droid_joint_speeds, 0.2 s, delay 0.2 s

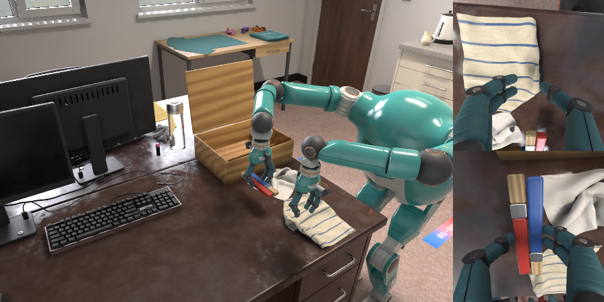R joints 122 62 -80 84 100 -90 -131, 593 -181 84, -1 0 -100, -100 -1 1, 42, tips 0 -30 145, 12 30 146, -12 29 146. L joints 130 42 -87 80 -76 85 66, 566 19 80, 0 0 -100, 100 1 0, 36, tips 0 27 145, 12 -26 147, -12 -26 147. Torso joints 323. Base. Camera 1255 599 810, -48 -72 -51, -83 55 1

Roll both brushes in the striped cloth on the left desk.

[-0.09, -0.10, -0.01, -0.19, -0.07, 0.07, -0.11, 0.78, 0.000, 0.000, 0.000, 0.000, 0.000, 0.000, 0.000, 0.000, 0.000, 0.12, 0.24, 0.08, 0.29, 0.10, 0.13, 0.09, 0.71, 0.000, 0.000, 0.000, 0.000, 0.000, 0.000, 0.000, 0.000, 0.000, 0.000, 0.000, 0.000, 0.00]
